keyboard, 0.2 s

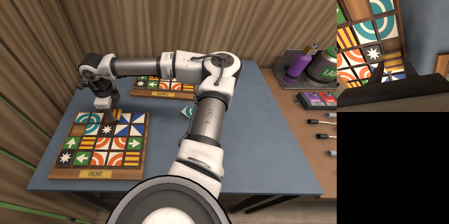R -223 525 406, 0 100 1, 0 -1 100, 49. Base. Head 0 52. Camera 594, 0 79 62, 100 0 0

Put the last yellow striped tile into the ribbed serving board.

> a15 f6 w3 x10
